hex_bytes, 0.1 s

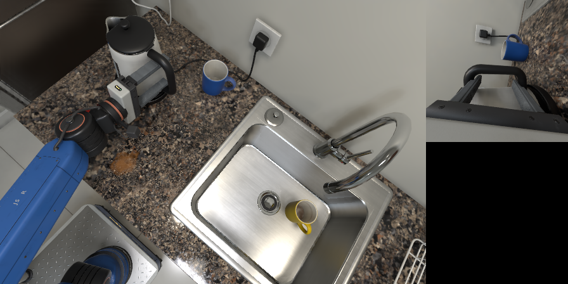R -79 582 393, 62 14 77, -8 99 -11, 88. Camera 1619, 10 95 30, 99 -11 0

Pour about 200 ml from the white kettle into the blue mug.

7FE7D97FB8008008002B6
